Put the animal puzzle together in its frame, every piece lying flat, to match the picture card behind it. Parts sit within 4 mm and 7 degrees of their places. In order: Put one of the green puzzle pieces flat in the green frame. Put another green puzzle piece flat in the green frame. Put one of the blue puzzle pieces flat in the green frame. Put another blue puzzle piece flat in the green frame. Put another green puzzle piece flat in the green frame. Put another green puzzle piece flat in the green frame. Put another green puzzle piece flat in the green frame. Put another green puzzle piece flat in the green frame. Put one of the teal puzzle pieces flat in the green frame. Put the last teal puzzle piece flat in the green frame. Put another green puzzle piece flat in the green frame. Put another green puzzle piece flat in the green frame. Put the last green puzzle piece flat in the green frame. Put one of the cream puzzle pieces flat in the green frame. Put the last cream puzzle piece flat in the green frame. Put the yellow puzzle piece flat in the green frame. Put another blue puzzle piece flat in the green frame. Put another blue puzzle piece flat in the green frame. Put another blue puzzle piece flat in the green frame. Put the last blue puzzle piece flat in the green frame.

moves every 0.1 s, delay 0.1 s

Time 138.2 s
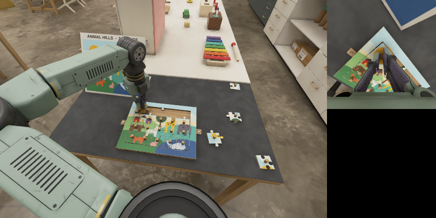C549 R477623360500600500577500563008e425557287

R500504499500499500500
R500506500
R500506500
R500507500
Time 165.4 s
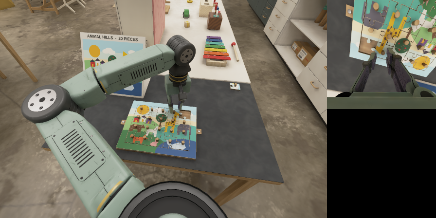C549 R515620356500600500401500485026e438571309

R537490520
R548496525
R555499528
R556500528
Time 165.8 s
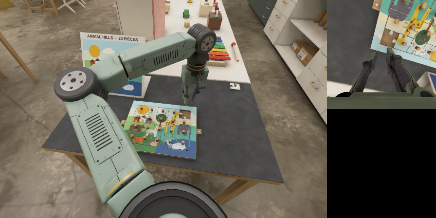C549 R535616366500600499401499485026e457567324

R557500529
R557501529
R556501529
R556500529
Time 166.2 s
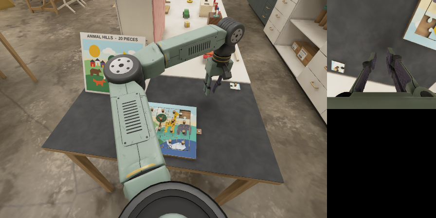C549 R557616377500600499401499485026e477566332

R557500529
R556501529
R552501528
R544500524
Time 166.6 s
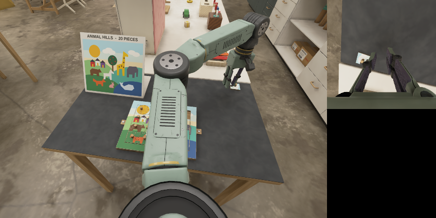C549 R582616390500600498401499485026e507566336

R532500517
R517500510
R507501505
hold
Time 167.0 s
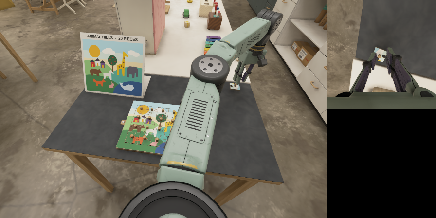C549 R594616395500600499401500485026e532567332

hold
hold
hold
B505500500
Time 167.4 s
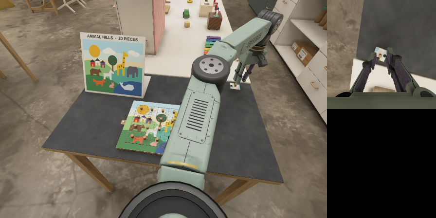C549 R594616396500600500401500485026e531567332

B513500500
B517500500
hold
R500499500
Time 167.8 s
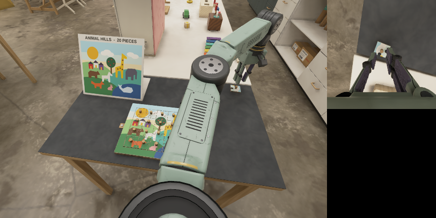C549 R594616396500600500401500485026e531566331

hold
hold
hold
hold
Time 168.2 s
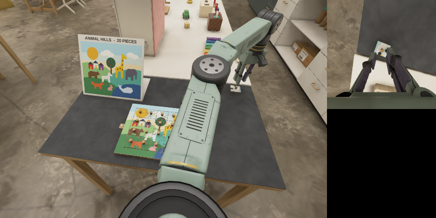C549 R594616396500600500401500485026e532566332

hold
R500504500
R500508500
R500507500
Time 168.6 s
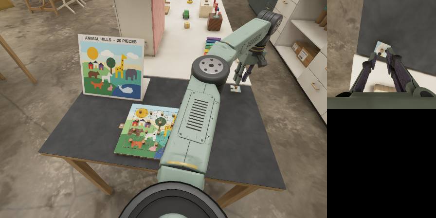C549 R594617396500600500401500485026e531567332

R500504500
hold
R500501500
hold
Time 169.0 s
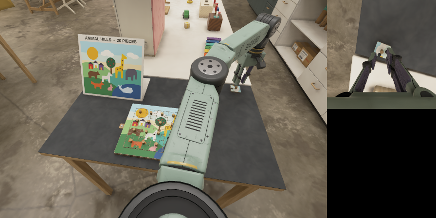C549 R594619396500600500401500485026e531568332

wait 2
R500507500
R500513500
R500516500
R500516500
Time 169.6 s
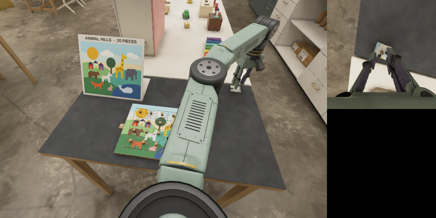C549 R594622396500600500401500485026e530569333

R500513500
R500509501500500500474
R500504501
hold
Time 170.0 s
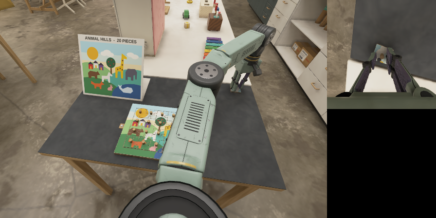C549 R594628396500600500401500485023e530572333

hold
hold
hold
hold
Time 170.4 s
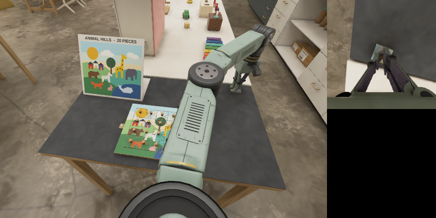C549 R594628396500600500401500485008e530572333

hold
R500499500
R500494500
R500488499
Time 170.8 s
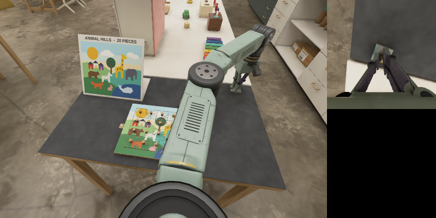C549 R594627396500600500401500485008e530572333

R498484498500498500500
R493482496500495500500
R483482489500489500500
R472484481500482500500
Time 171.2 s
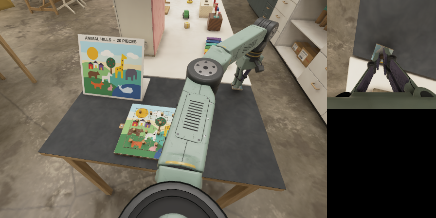C549 R593621395500600500402500481008e527569334

R461490474499475499500
R454495469498469499500
R452498467498467500500
R451500466498467500500
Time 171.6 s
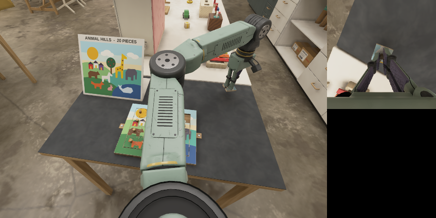C549 R577616385501600501415501448008e501565336

R450500466498467500500
R450501466498467500500
R450501466498466501500
R450500466498466501500
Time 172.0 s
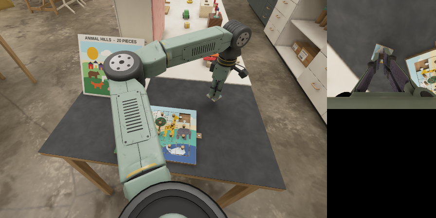C549 R556616370501600501450501413008e474564331

R452501467499467500500
R453503467499468500500
R460505472499473500500
R467507478499478500500
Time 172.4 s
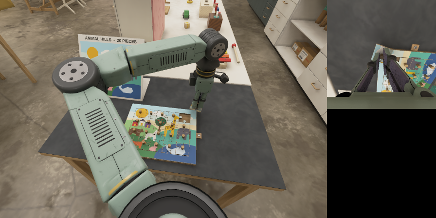C549 R534617355501600501498501400008e451561318

R479509486498485500500
R490511493499492500500
R497511497
R499510499
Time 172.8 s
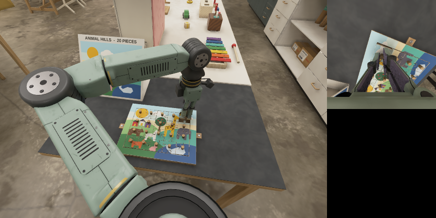C549 R524620349501600500522500402008e442561311

hold
R500502500
hold
hold
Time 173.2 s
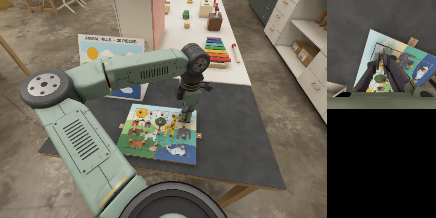C549 R524623348500600500522500402008e441563311

hold
R500501501500501500500
R500502501500502500500
R500504500
R500505500
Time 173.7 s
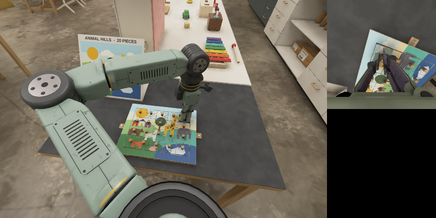C549 R524624349500600500520500402008e441563311

R500505500
R500505500
R500503500
hold
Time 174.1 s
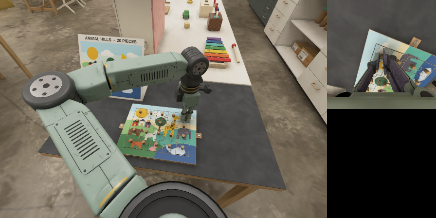C549 R524626348500600500520500402008e441564311

hold
R500500500500500500518
hold
hold
hold
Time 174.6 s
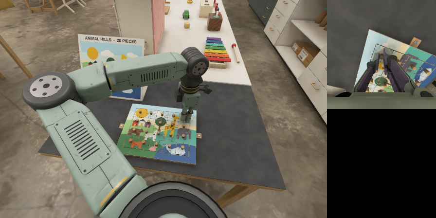C549 R524626349500600500520500402013e441564311

hold
hold
R500497500e501502501
R500491500
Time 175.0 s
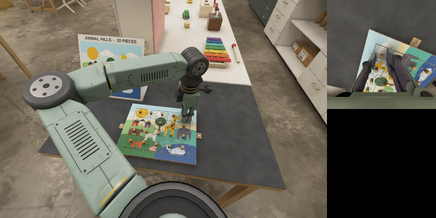C549 R524626348500600500520500402026e441564311

R499486499
R496482497
R488481492
R477483483
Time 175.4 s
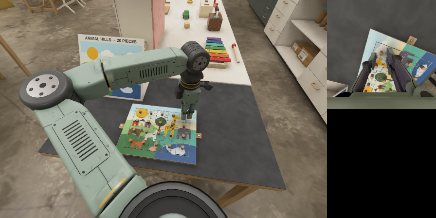C549 R523620348500600500520500402026e441562310

R467486474499500500516
R459487468
R458478468500500500531
R463461472
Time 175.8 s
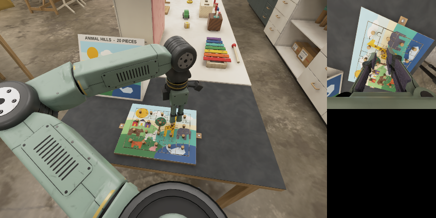C549 R509614337501600500520500402026e429560295

R473453479499500501540
R485457488498500501540
R493470495498500501540
R498487499499500500540
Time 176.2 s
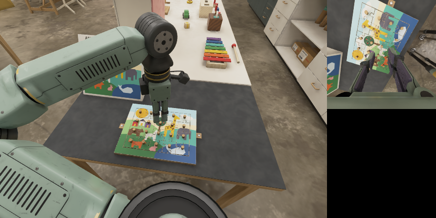C549 R497596328500600501521501402038e423555280

R500498500500500500540
R500501500500500500534
hold
hold
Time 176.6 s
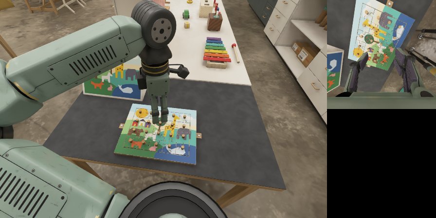C549 R497592328500600500520500402073e423553279

hold
hold
hold
hold
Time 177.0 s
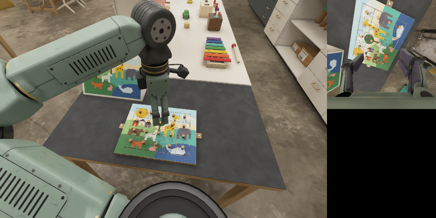C549 R497592328500600500520500402089e423553279

hold
hold
hold
hold
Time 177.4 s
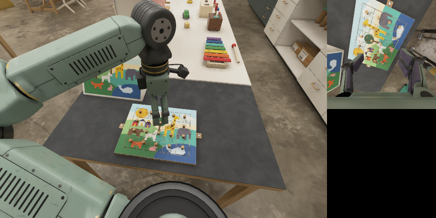C549 R497592328500600500520500402089e423553279

hold
hold
hold
hold
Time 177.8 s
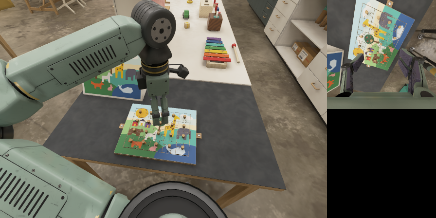C549 R497592328500600500520500402089e423553279

done
